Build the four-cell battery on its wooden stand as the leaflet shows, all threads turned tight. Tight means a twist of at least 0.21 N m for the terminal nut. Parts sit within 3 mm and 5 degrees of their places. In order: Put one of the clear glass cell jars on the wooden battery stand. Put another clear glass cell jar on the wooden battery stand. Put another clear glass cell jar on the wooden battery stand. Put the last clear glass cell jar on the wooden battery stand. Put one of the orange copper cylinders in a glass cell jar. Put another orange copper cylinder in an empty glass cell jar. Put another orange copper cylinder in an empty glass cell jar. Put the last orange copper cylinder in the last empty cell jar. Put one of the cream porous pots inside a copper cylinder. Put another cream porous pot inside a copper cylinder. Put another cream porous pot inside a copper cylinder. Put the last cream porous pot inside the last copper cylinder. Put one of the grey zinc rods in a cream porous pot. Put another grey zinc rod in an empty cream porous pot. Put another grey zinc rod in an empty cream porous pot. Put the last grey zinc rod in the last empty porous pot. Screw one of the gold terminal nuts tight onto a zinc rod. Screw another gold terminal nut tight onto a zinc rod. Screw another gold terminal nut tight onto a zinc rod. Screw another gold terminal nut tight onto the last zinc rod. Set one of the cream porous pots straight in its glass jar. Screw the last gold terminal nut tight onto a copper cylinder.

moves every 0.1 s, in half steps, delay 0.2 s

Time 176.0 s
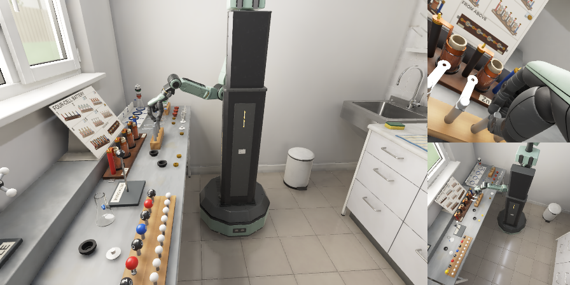C526 R413621585499600500400499508007t519542648i530567650m508569650r487552567e515589629

Ri499501500m500501500
Rt500497500i499504500m499503500
Rt500494500i500507500m499507500r500498504
Rm500505500r500498506
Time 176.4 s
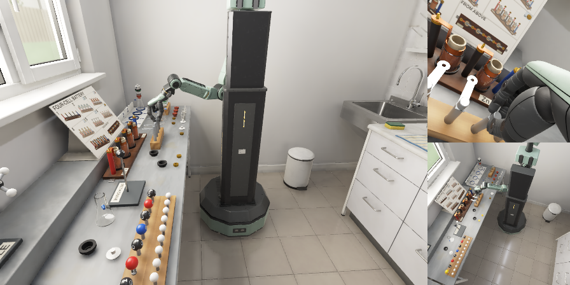C526 R413621585499600500400499509011t520541649i530570650m508571650r487552567e514589629

Rt500498500r500499506
Rm501500500r500499507
R503500500r500499506
Rr500499505
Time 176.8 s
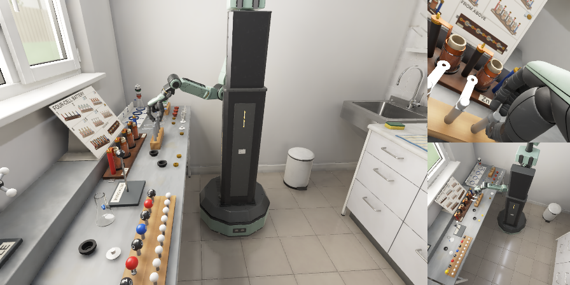C526 R413621585499600500400499509021t520536649i530576650m508577650r487550574e514589629

R500500500
hold
hold
R501496501500496500500
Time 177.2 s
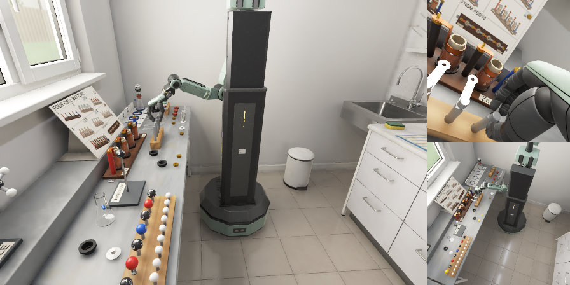C526 R413621585499600500400499509021t520536649i530576650m509576650r487549580e515589629

R503492500500490500500
R503486500500484500500
R500480500500478500500
R499476501500470500500
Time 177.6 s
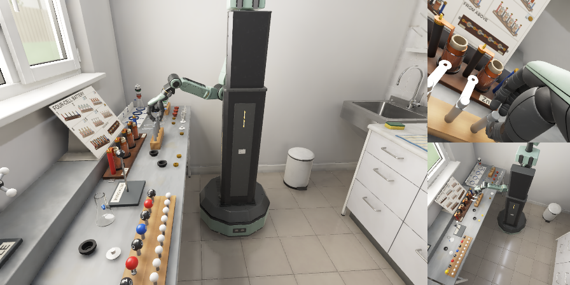C526 R413620585499600500400499503021t520536649i530576650m509576650r487549580e515589630

R499476501500466500500t500498500i500502500m500502500
R499476501500466500500t500497500i500503500m500503500
R500476500499466499500
R500478500499470499500
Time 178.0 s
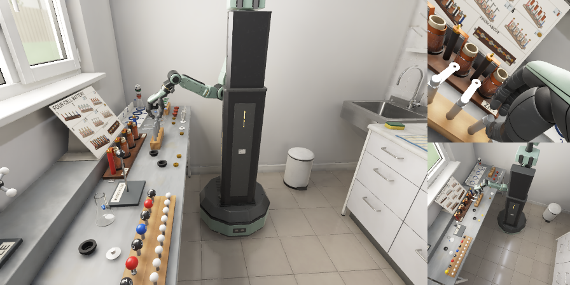C526 R413615585499600501402499480023t520535649i530577650m509578650r487549580e514589632

R500484500500474500500
R500488500500482500500
R500492500500490500500
hold
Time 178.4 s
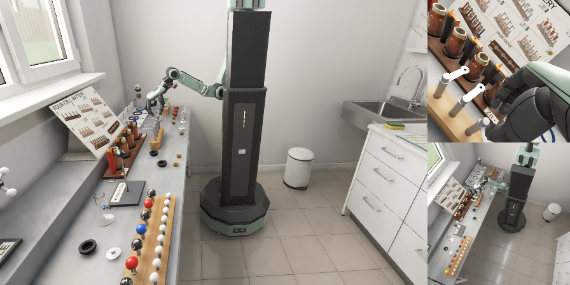C526 R413611585499600500409500459027t520533649i530579650m509579650r487549580e511588633

hold
hold
R500506500
R500514500499502499500
R501524499500506497500
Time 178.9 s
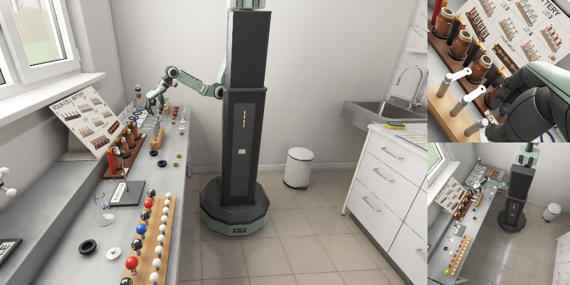C526 R413610585499600500410500457027t520533649i530579650m509579650r487549580e511588633

R503534497500510497500
R501536499
R500532500t500503500i500499500m500497500
R500524500t500506500i500495500m500494500
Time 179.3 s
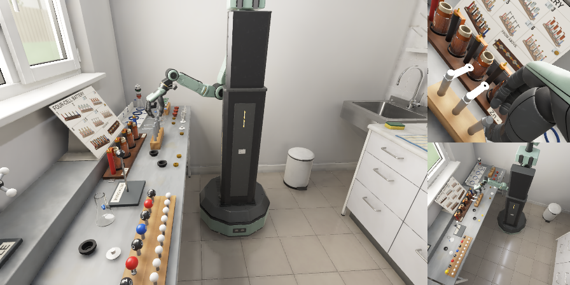C526 R413617585501600500408501461027t520533649i530579650m509579650r487549580e513589633

R500516500m500494500
Rt500505500i500495500m500494500
R501502499t500504500i500495500m500494500
Rt500504500i500495500m500494500
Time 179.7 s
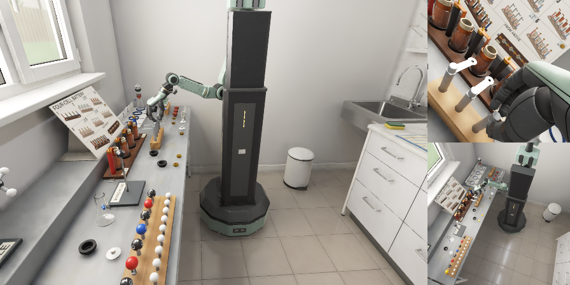C526 R413621585501600500408501461016t520539649i530575650m509573650r487549580e514589634

Rt499500500i500495500m500499499
Ri500495500
Ri500494500
Rt501505498i500499499m499497499
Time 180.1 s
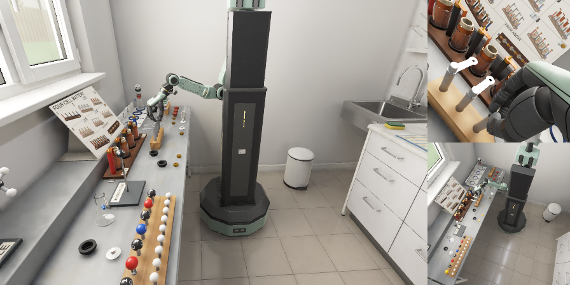C526 R413621585501600500408501461010t520540649i531569650m509570650r487549580e514589633

Rt502511497i499499498m499495498r500500497
Rt502513496i499498498m499494498r500500496
Rt501511497i499496499m500494498
Rr500500497
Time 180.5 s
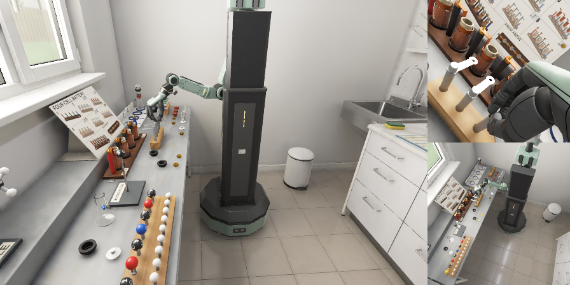C526 R413621585501600500408501461007t520542648i531567649m508569649r487549578e514589634

Rr500500497
Rr500500497
Ri499496498r500501497
Rr500501497
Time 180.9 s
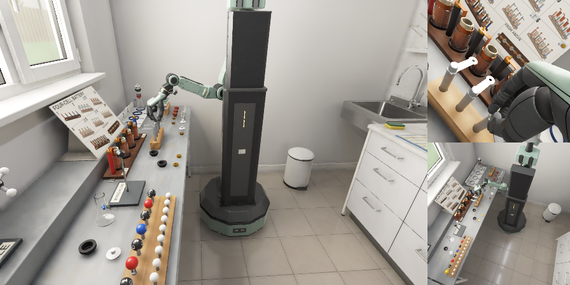C526 R413621585501600500408501461006t520543648i531567650m508569650r487549574e514589633

hold
Rr500501497
R501498501
R500490500
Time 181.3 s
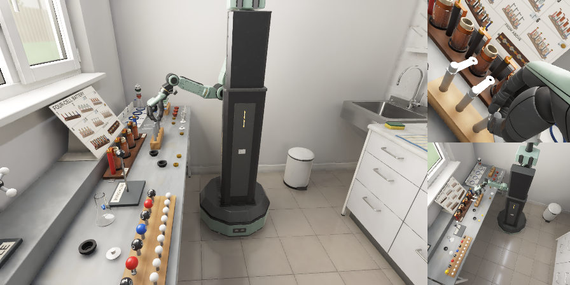C526 R413621585501600500408501461006t520543648i530567649m508569650r487550570e514589633

R500478500t500509498r500501499
R500456500t500511497i499495498m500493497
R500434500499500499500t500510497i499496499
R497414497t500512496i499495498m499493497
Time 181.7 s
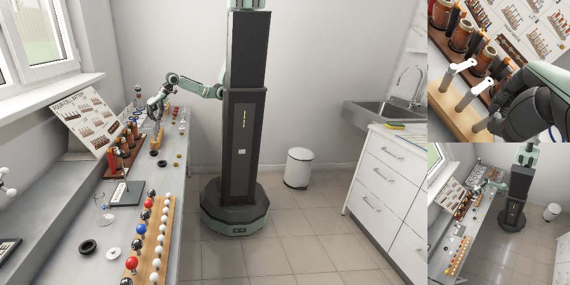C526 R413618585501600500408501461006t520542648i530567649m508569650r487551568e513589633

R493404493501498499500t500514495i499494498m499492496
R480408477501490499500
R463418460500482500500
R449434449500476500500
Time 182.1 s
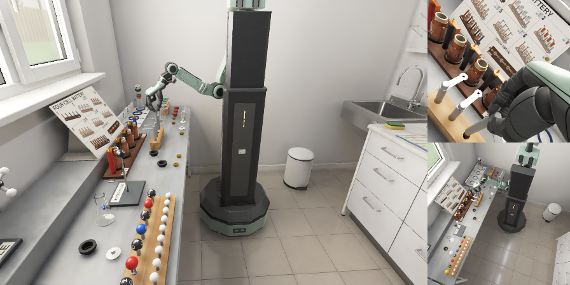C526 R412600584501600500408501460006t520543648i531567649m508569650r487552568e503584629

R442450439500472500500
R437472433500470500500
R434490431499470501500
R437500433499470501500
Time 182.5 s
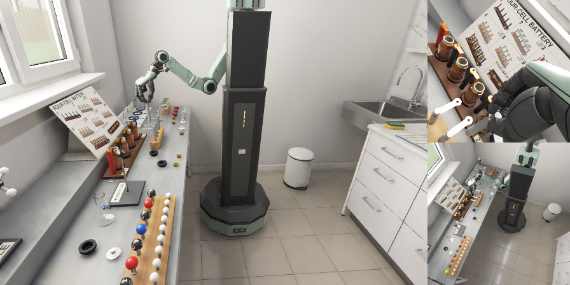C526 R400587571502600501418502443005t520543648i531567649m508569650r487552568e487573621

R441504438499472501500
R445504442497474503500
R451504448497476503500
R462504459497482503500
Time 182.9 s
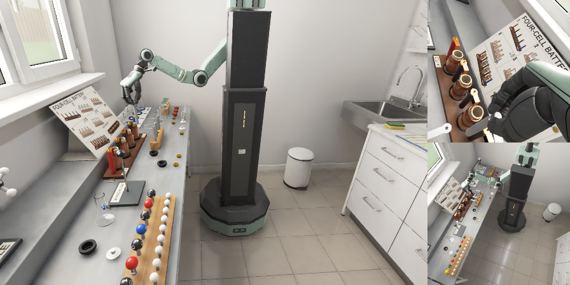C526 R387588557502600501433502426005t520543648i531567649m508569650r487552568e474559615

R475502474497490503500
R489502489499494501500
R497500497499498501500
hold
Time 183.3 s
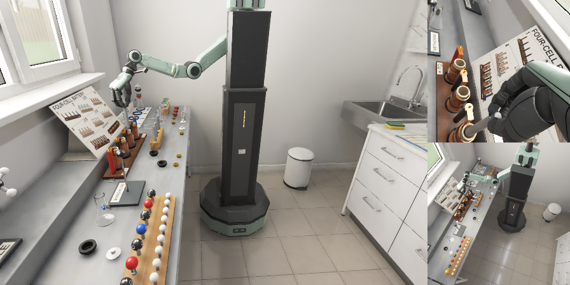C526 R379588549501600501442501418005t520543648i531567649m508569650r487552568e468549611

hold
hold
R500500500501500501500
R499502499
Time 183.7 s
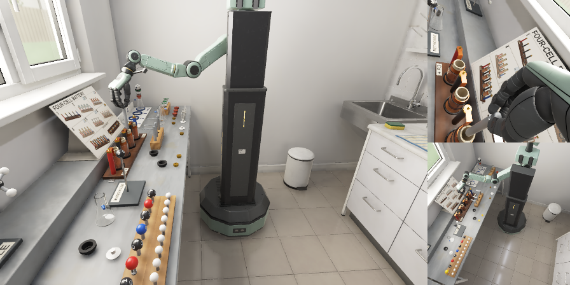C526 R379589549501600500442501418005t520543648i531567649m508569650r487552568e468550612

R499502499500500503500
R500502500
R503500500501498501500
hold
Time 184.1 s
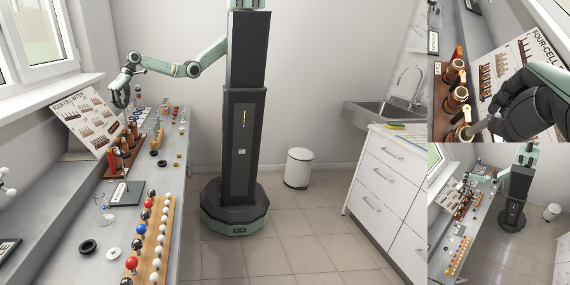C526 R378589549499600501442500418005t520543648i531567649m508569650r487552568e468550611

R500498500
hold
hold
R501506501
R501518501
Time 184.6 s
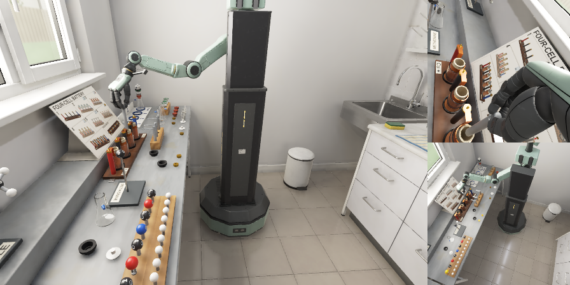C526 R378590549499600501443501418005t520543648i531567649m508569650r487552568e468550611

R503534500
R500548500
R500564500
R500570500
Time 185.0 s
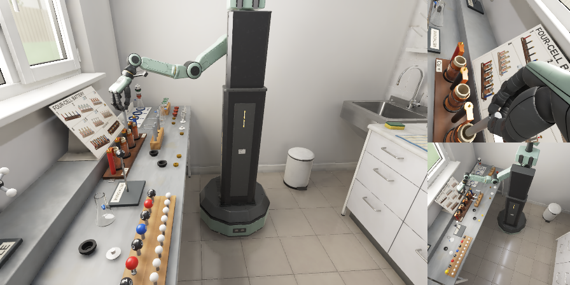C526 R379595549499600501443501418005t520543648i531567649m508569650r487552568e469552612

R503562500
R503548500t499513496m500491496
R501534501
R501526501
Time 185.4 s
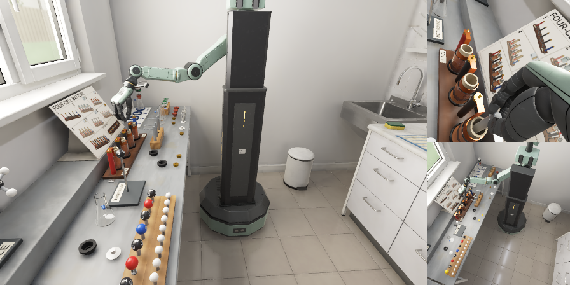C526 R379610549500600501443501418005t520543648i531567649m508569650r487552568e470553612

R500518500
R500514500
R500506500
hold
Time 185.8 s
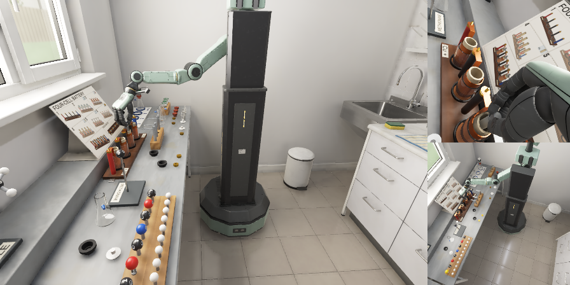C526 R379616549499600501443501418006t519543648i531566649m509569650r487552568e470553612

hold
R500502500500502500500t500507498i499497499m499496498
Rt501500500i500500501m500499500
Rt500499500i500501500m500501500
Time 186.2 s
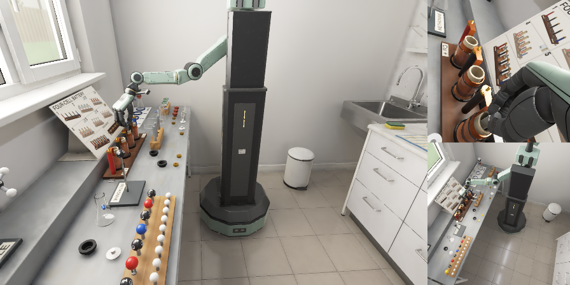C526 R379616549499600501443501418006t519543648i531566649m509569650r487552568e470553612

hold
Rt500499500i500501500m500501500
Ri500501500m500501500
Rt500495500i500506500m500506500r500500501
Rt500494500i500507500m500507500r500498505
R500500500t500494500m500504500r500499506
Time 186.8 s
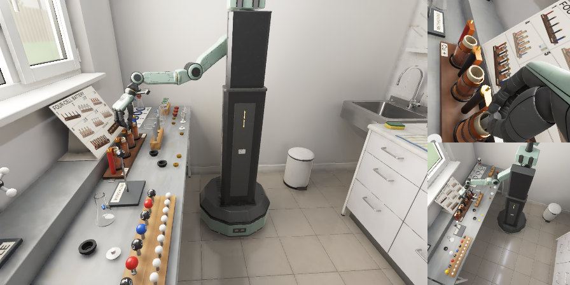C526 R379616549499600501442501418010t520540648i531569650m509571650r487552568e470553612

R503488500500498500500t500499500r500499507
R507476501500494500500t500501500r500499506
R518464504500482500500i500501500r500498505
R531456506500470500500t500499500i500503500m500502500r500499503
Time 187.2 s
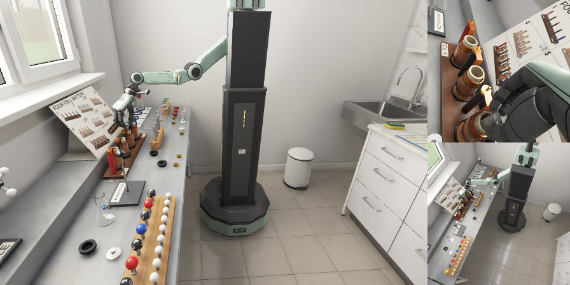C526 R379615549499600501443501418022t520535648i531575650m509577650r487550575e471554612

R544464507499458499500t500497500i500504500m500503500
R554480509500448497500
R558496510500442497500
R561504510500440497500
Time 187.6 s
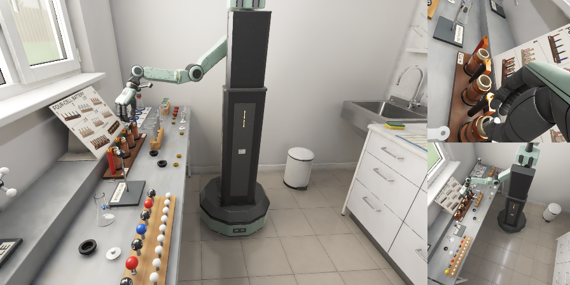C526 R387607550499600501466500406026t519534649i531578650m509579650r487548579e471556615

R561508510500440497500
R559508511500442497500
R558508510500442497500
R558508510500444497500
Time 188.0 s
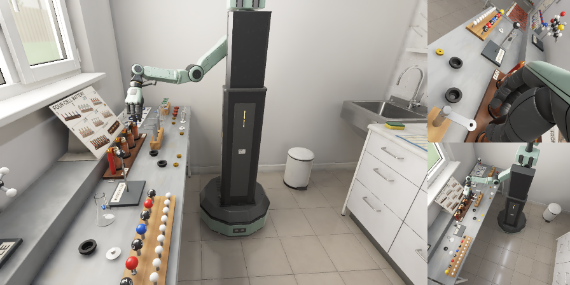C526 R400608552499600501511501401027t519533649i531579650m509579650r487548579e471556616

R552506507500450497500
R544506507500458497500
R530504504500470497500
R518502501501482499500
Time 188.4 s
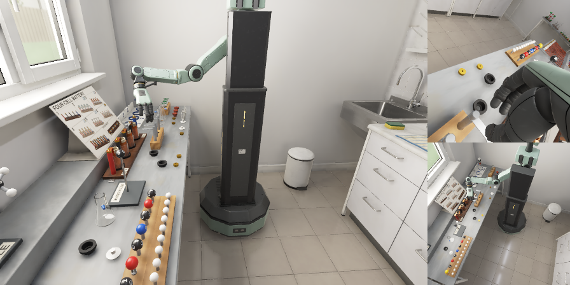C526 R412610554499600500548500412027t519533649i531579650m509579650r487548579e471555614

R508500500501492499500
hold
hold
R500506503
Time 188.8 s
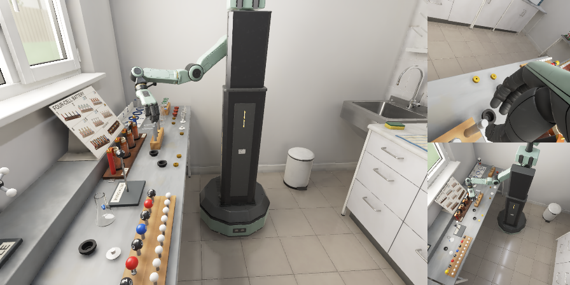C526 R415610555500600500558500419027t519533649i531579650m509579650r487548579e471554613

R500512503
R500524503
R500534503500498500500
R500536503
